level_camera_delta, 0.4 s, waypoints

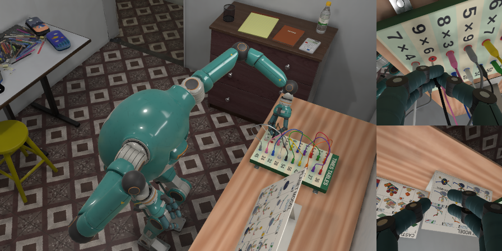R -41 1113 636, 50 86 -4, -1 4 100, 22, tips 0 -20 145, 12 19 146, -12 19 146. L 439 1351 1254, -23 83 -51, 69 -23 -69, 0, tips 0 5 144, 12 -2 144, -12 -13 148. Base. Camera 2193, 0 72 69, 100 0 0

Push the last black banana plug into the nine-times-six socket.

R500500500500500500501t500500500i500500500m500499499 L498510497499500500500t500492496i500503499m500512495 B500500500
